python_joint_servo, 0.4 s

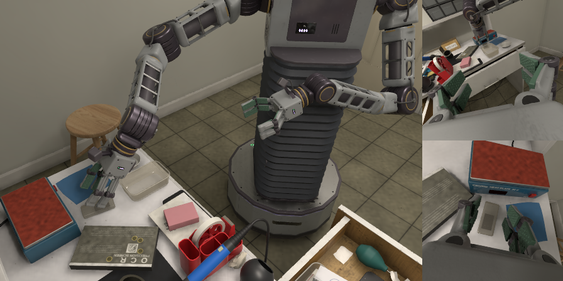R joints 57 56 -58 67 -146 72 72, 716 -641 64, 34 -54 -77, -85 -53 0, 56. L joints 26 13 -57 113 -149 41 0, 469 -230 139, 39 -87 -30, -91 -41 0, 104. Torso joints 267. Camera 1258 -293 707, -77 -6 -64, -8 100 0
right.servo_j([1.001, 0.972, -1.012, 1.175, -2.544, 1.253, 1.259])
right.gripper.move(0.056)
left.servo_j([0.451, 0.232, -0.987, 1.969, -2.603, 0.717, 0.006])
left.gripper.move(0.104)
torso.move(0.267)

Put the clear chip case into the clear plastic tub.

right.servo_j([0.986, 0.935, -1.021, 1.097, -2.560, 1.191, 1.257])
